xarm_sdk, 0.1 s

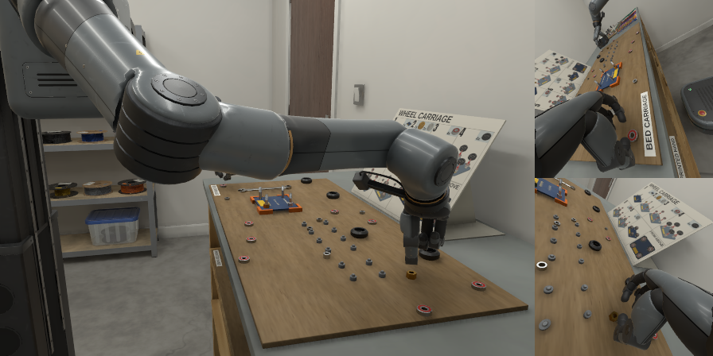R 618 -253 945, 0 1 -100, 67 74 1, 10, tips 17 28 108, 26 65 109, 6 44 75, -13 40 67. L 349 436 935, 0 0 -100, -47 88 0, 15, tips 17 -25 107, 26 -67 109, 6 -44 74, -13 -41 66. Base. Camera 243 -835 1243, 19 95 -23, 98 -19 0
right.set_servo_cartesian([617.8, -253.0, 944.5, 179.6, -0.4, 137.9])
right.set_gripper_position(88)
right.move_thumb(17.4, 27.6, 107.6)
right.move_index(25.5, 64.5, 109.3)
right.move_middle(5.6, 43.5, 74.7)
right.move_ring(-13.1, 40.3, 66.8)
left.set_servo_cartesian([349.2, 436.0, 935.0, -179.8, 0.2, -152.2])
left.set_gripper_position(130)
left.move_thumb(16.9, -24.6, 107.2)
left.move_index(25.8, -67.3, 108.5)
left.move_middle(5.6, -44.2, 74.3)
left.move_ring(-13.2, -40.7, 66.3)
base.move(0.0, 0.0, 0.0)

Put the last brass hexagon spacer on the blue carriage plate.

right.set_servo_cartesian([618.0, -256.2, 935.4, 179.9, 0.0, 137.4])
right.set_gripper_position(87)
right.move_thumb(17.5, 27.4, 107.6)
right.move_index(25.6, 64.4, 109.3)
right.move_middle(5.6, 43.6, 74.8)
right.move_ring(-13.2, 40.5, 66.8)
left.set_servo_cartesian([349.2, 436.4, 934.8, -179.8, 0.2, -152.2])
left.set_gripper_position(131)
left.move_thumb(17.0, -24.4, 107.2)
left.move_index(25.5, -67.5, 108.5)
left.move_middle(5.6, -44.3, 73.9)
left.move_ring(-13.3, -40.6, 66.4)
